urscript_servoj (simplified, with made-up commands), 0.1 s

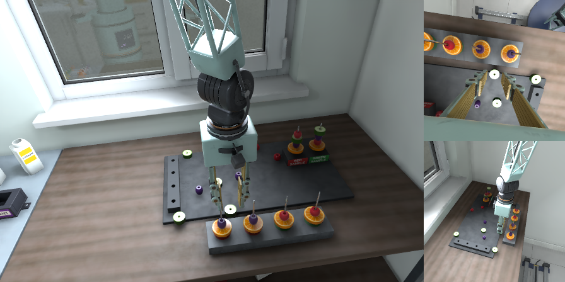R joints 18 47 117 0 15 -50, 673 -203 69, 0 0 -100, -53 85 0, 46. Torso joints 234. Base. Camera 218 -412 659, 69 38 -61, 43 -90 -7
servoj([0.3057, 0.8273, 2.0497, -0.0014, 0.2663, -0.8659])
rq_move(189)
set_torso([0.234])
set_base([0.000, 0.000, 0.0000])

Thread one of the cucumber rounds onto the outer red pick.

servoj([0.3061, 0.8481, 2.0489, 0.0017, 0.2466, -0.8693])
